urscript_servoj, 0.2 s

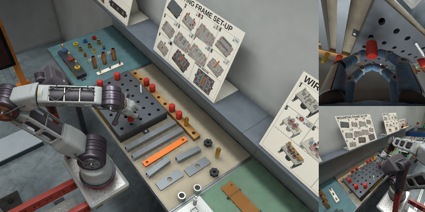R joints 32 -43 139 30 71 -159, 536 3 123, 46 27 -85, -50 87 0, 23, tips 18 -19 146, 18 20 146, -18 5 141, -18 -5 141. Torso joints 178. Base. Camera 86 -825 1161, 40 55 -73, 81 -59 0
servoj([0.5626, -0.7445, 2.4175, 0.5225, 1.2328, -2.7745])
rq_move(209)
set_thumb([0.018, -0.019, 0.146])
set_index([0.018, 0.020, 0.146])
set_middle([-0.018, 0.005, 0.141])
set_ring([-0.018, -0.005, 0.141])
set_torso([0.178])
set_base([0.000, 0.000, 0.0000])

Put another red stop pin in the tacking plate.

servoj([0.5928, -0.7398, 2.4319, 0.5396, 1.2394, -2.8084])
rq_move(238)
set_thumb([0.018, 0.008, 0.133])
set_index([0.018, -0.020, 0.125])
set_middle([-0.018, -0.016, 0.128])
set_ring([-0.018, 0.017, 0.128])
